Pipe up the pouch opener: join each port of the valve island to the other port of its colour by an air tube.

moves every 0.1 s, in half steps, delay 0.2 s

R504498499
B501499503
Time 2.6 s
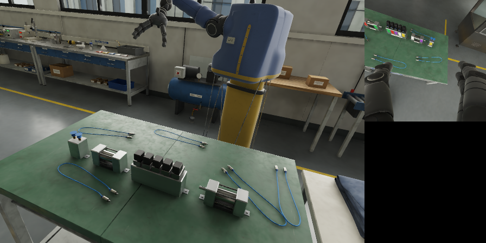C527 R452530559471573438404481521152t500408677i515590678m485590678e450444714

B502495510
R503496500 B504490521
B506484532
B508479541
B510475550
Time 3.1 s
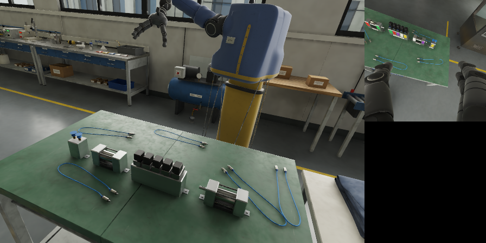C527 R452530551475573437403481516152t500408677i515590678m485590678e442444706

B512472559
B514469566
B515466572
B516463577
B517461580
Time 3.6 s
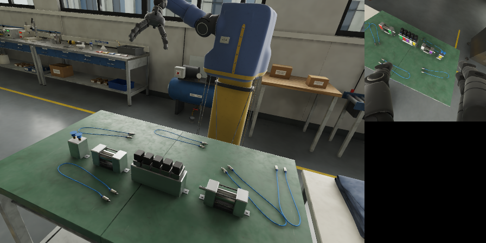C527 R457530521490573433402481494152t500408677i515590678m485590678e414443669

B518461582
B518461582
B518461580
B517462578
B516465574
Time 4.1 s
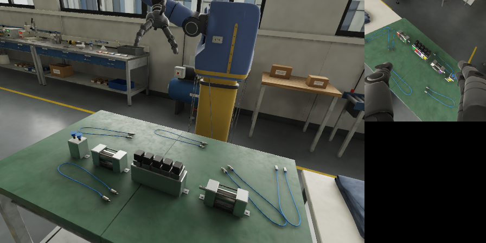C527 R474530484510574433408481465152t500408677i515590678m485590678e389443612

B515467569
B513470562
B511474554
B509478545
R504496504 B507483536
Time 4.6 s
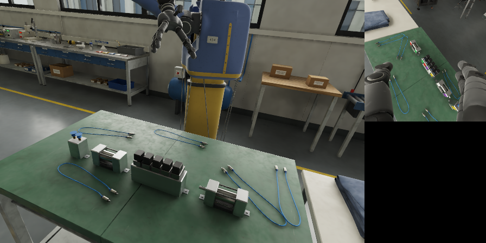C527 R496530458526574437419481444152t500408677i515590678m485590678e383443563

B505488526
B503493515
hold
hold
hold
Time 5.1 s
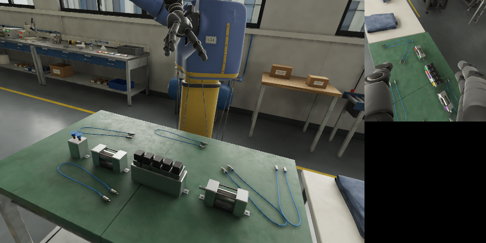C527 R505530451531573440424481438152t500408677i515590678m485590678e383443545

hold
hold
hold
hold
hold
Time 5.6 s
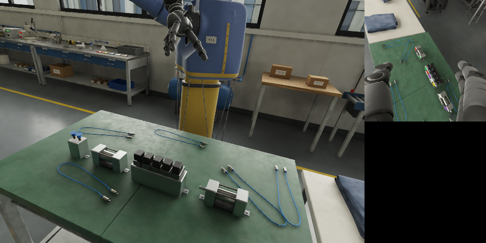C527 R505530451531573440424481438152t500408677i515590678m485590678e383444546

hold
hold
R503498503
hold
hold
hold
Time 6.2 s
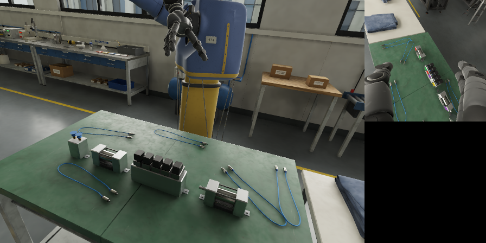C527 R505530451531573440424481438152t500408677i515590678m485590678e383444546

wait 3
R492518509507502502500t500502500i500498500m500498500
R482542519514506504500t500511500i500489500m500489500
R469566528518508505500t500512500i500488500m500488500
R457582538524510509500t500511499i500489499m500489499
R445596549531514510500t500508499i500490499m500490499e494524490
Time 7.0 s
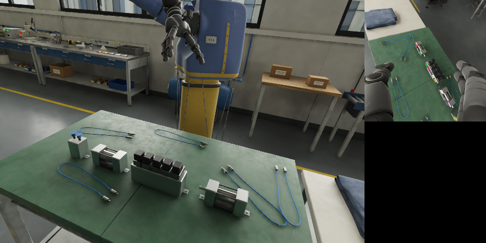C527 R501539454527579445422484439141t500417677i515581679m485581679e383444545

R438602557533516513500t500506500i500489500m500489500e497520484
R432600562533518513500t500506500i500488500m500488500
R429594568533520513500t500506500i500488500m500488500
R423588573533520516500t500507500i500488500m500488500
R419582577533522516500t500508500i500488500m500488500
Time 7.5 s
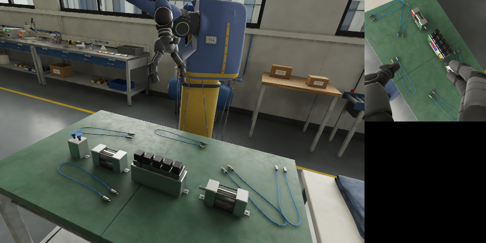C527 R481568471510595469414492449111t500429677i515563678m485563678e382449542

R414572578533524513500t500508500i500488500m500488500e483534505
R410564580535528509500t500509500i500488499m500488499e470546521
R412552575534534502500t500509500i500488493m500488493e455568543
R416542569531540496500t500510500i500488488m500488488e439596564
R434530553526538493500t500510500i500487484m500487484e445596565
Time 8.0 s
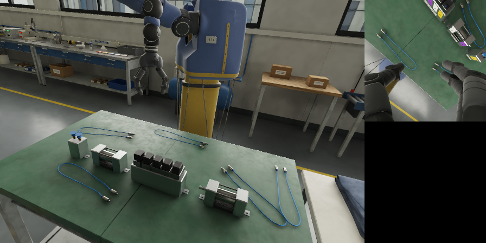C527 R459585489499600495405498468084t500440677i515546676m485546676e375459547

R457516536517530493500t500510499i500489488m500489488e463582552
R473506524515524492500t500512492i500489493m500489493
R479502521515522492500t500512487i500490498m500490498
R480502520515520492500t500512483i500494499m500494499
R484498515512518495500t500511488i500495500m500495500e486556526
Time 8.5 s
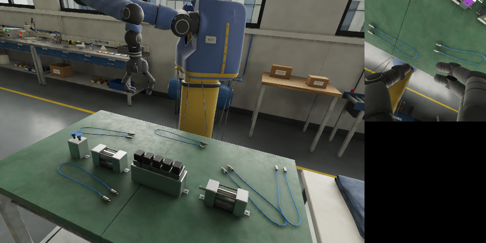C527 R447590499510599512401510497045t500460668i515527660m485527660e363483561

R485494510509514495500t500509494i500495500m500495500e494516521
R487490509507512496500t500507499e499486520
R490490509507512496500t500506500e499482520
R490490509507512496500t500505500e502472517
R487490509507512496500t500504499i500498499m500498499e503454519
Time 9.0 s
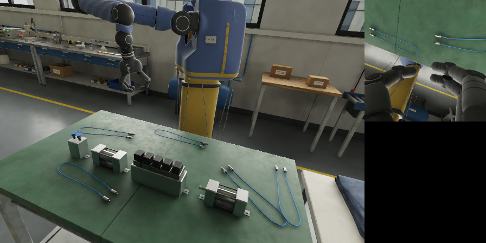C527 R443590502516597518401514509028t500471659i515521660m485521660e361488568

R479482513512520492500t500501500i500499500m500499500e508416530
R471470518515532487500t500503499i500497499m500497499e514402543
R463462522516538485500t500509496i500493497m500493497e513406557
R462456526515542481500t500502500i500499500m500499500
R462454526514544477500t500501501i500503501m500503501
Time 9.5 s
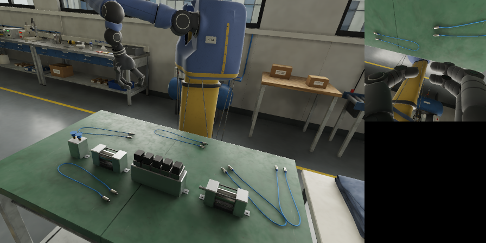C527 R435583506531592525409521537015t500479656i515517658m485517658e363469577

R464456526513546472500e522422579
R467458526512548468500e532410576
R472462525512548462500e533420570
R479468524511548458500e524448567
R488480519508536466500e513476548
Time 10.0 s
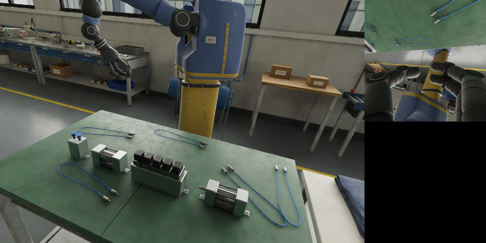C527 R428573511561578517438534571021t500478658i515521660m485521660e369447598

R495490512e503494521
R503498503500504494500e499502501
R504498499
hold
hold
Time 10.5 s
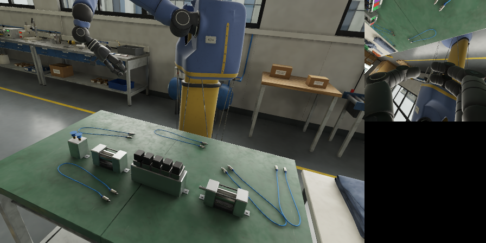C527 R426571513574567509456539581021t500478658i515521660m485521660e371444605

hold
hold
R504496504
hold
R505496503
hold
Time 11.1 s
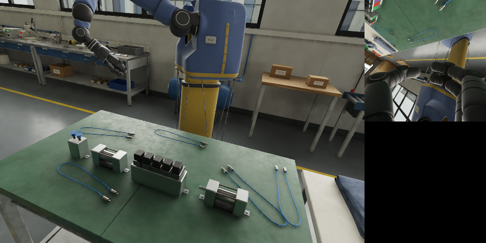C527 R426570513574567509456539581021t500478658i515521660m485521660e371444605

hold
R504496507504518480500e495512515
R506494513509532462500e491526535
R509498513512532460500e485540532
R515504508512524465500e481548517
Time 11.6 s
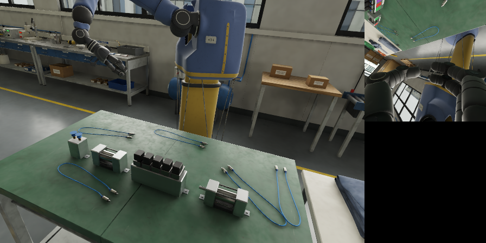C527 R428570514585553501474540588021t500478658i515521660m485521660e371445609

R523508501512520468500e475562517
R536514495516520467500e469582517
R552522489522518467500e465602512
R568532480529516469500
R587538468536514471500
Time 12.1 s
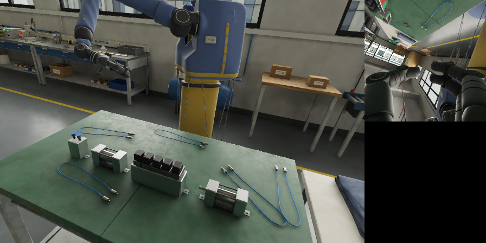C527 R435573513595530492499530595021t500478658i515521660m485521660e364463614

R603544460542510478500
R614546450548506487500
R621546446550504496500
R624544447549502504500
R624542449547500514500
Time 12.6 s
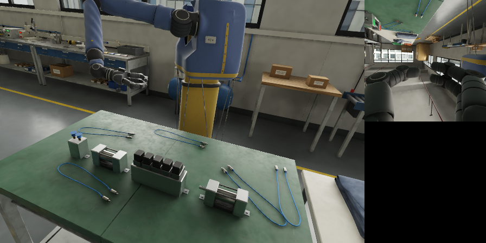C527 R463584502598518493509490599021t500478658i515521660m485521660e358487598

R622542451545498524500
R620540455541498531500
R613536459536498538500
R606530463530498543500
R592526472523496544500
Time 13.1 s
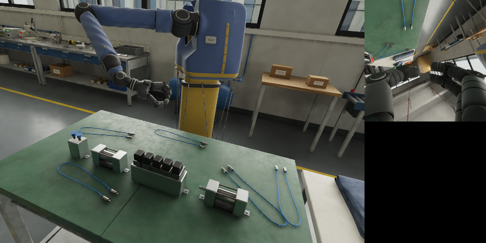C527 R497597489590542507516452587021t500478658i515521660m485521660e359508571

R584522477519494545500e540560376
R576520481513494545500e549548371
R568518483507494547500
R562520488503494548500
R556518491499494547500
